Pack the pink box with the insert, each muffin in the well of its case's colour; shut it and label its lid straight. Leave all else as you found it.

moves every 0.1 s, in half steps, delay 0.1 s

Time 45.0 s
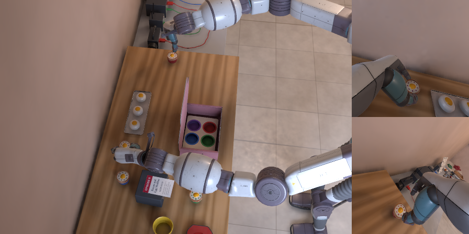C556 R491862603500600500464500593041t522516654i521600655m509554593e615796603 L441883468484571569598501522030t521478653i522409655m508446590e584839399

L502408496m500500496
L509400481500498500500m500500496
L520418461500494498500e509494435
L536448432500490498500m500500496e530512414
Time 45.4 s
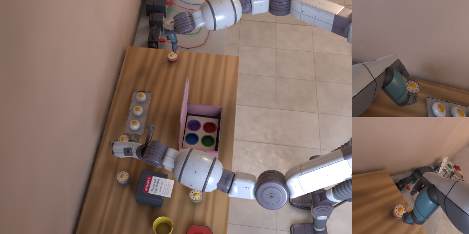C556 R491862603500600500464500593041t522516654i521600655m509554593e615796603 L442865465483571569597501523028t522477653i522410655m508446585e584836390

L551472409500486500500
L565486402500484500500
L573490410500484500500m500499499
L584494427500484500500
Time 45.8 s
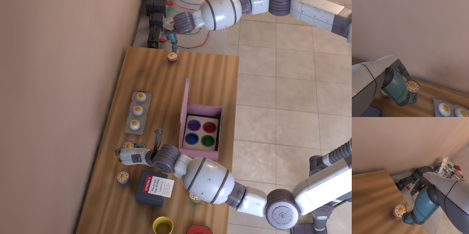C556 R491862602500600500464500593041t522516654i521600655m509554593e615796603 L452859448476571566594501534027t522476653i522411654m508446581e595843371

L595496445502482500500
L610500462502482498500e580540428
L619502474500484498500e581538434
L623500481500484498500e581536444
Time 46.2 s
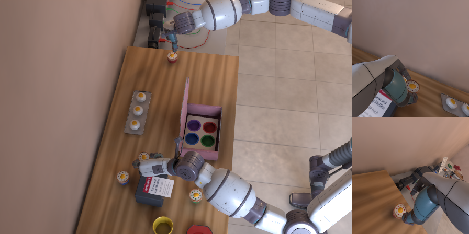C556 R491862603500600500464500593041t522516654i521600655m509554593e615796603 L471858438468571563589501545028t522476653i522411654m508445581e611851356

L625504485500484498500e582536454
L624500489500482500500e580532460
L620504496500482500500e572530468
L607504510500484498500
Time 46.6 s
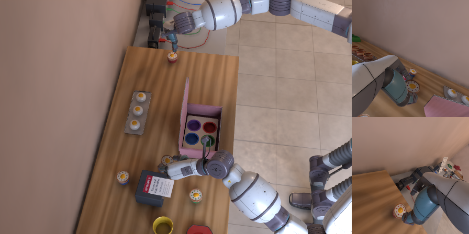C556 R491862603500600500464500593041t522516654i521600655m509554593e615796603 L496858435460571558583501556027t522476653i522411654m508445581e627858348

L592504527500484498500
L573504552500484498500
L558508573500482498500e501546566
L539508596500482498500e481546593
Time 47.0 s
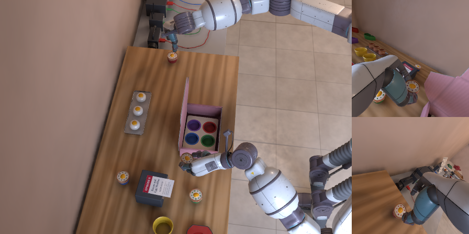C556 R491862602500600500464500593041t522516654i521600655m509554593e615796603 L511858439454570554577501564027t522476653i522411654m508445581e633864351

L526506613500482498500e468544614
L517508625500482498500e461540630
L513506630498482500500e461534636
L513506630498482500500e465526638
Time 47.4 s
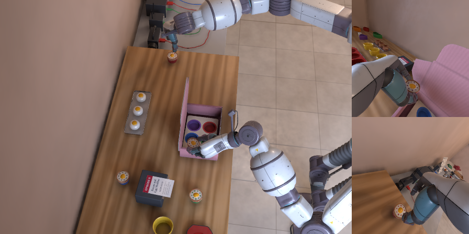C556 R491862603500600500464500593041t522516654i521600655m509554593e615796603 L517859459448570548568500574027t522476653i522411654m508445581e628873371

L513504628500484500500e469518636
L513506624500484500500e473510632
L512504610500484500500e478504617
L510502582500488500500
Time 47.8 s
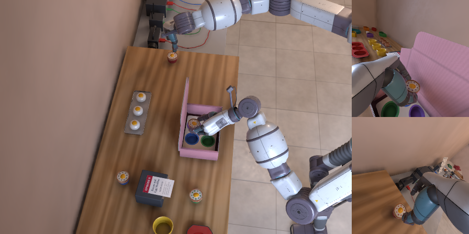C556 R491862603500600500464500593041t522516654i521600655m509554593e615796603 L519860484443571541559500581027t522476653i522411654m508445581e622877398

L507500550500494500500
L503502520
L500500506500500500500
hold
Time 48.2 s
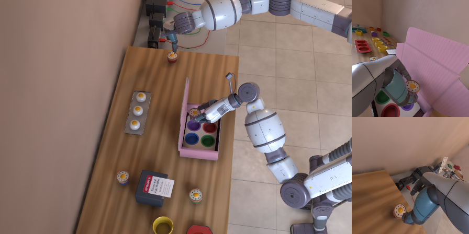C556 R491862603500600500464500593041t522516654i521600655m509554593e615796603 L521861496440571538554500584027t522476653i522411654m508445581e620877411

hold
L498510502
L498522502
L496540502e510506493
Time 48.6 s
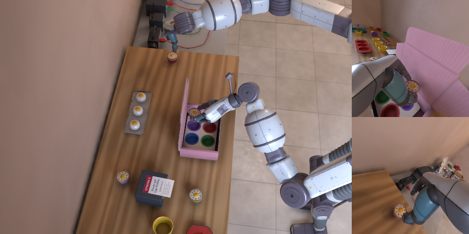C556 R491862603500600500464500593041t522516654i521600655m509554593e615796603 L520861496440571538554500584027t522476653i522411654m508445581e620877411

L496550502e514508491
L496558500e518510491
L498558500e520512493
L500552500e518510491
